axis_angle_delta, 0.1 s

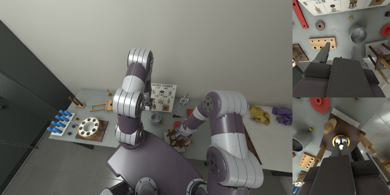R 303 -20 201, 0 0 -100, -23 -97 0, 14. L 319 306 246, 1 0 -100, 26 -97 0, 70. Base. Head 39 54. Camera -2 47 965, 45 36 -81, 63 -78 0

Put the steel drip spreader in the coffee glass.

right position: 0.1 -0.1 -0.2; rotation: -0.57 0.82 -0.01 0.1; gripper: 2.6
left position: -0.3 1.0 0.4; rotation: -0.03 0.05 -1.00 1.5
base: 0.0 0.0 0.0
head: -0.1 0.0
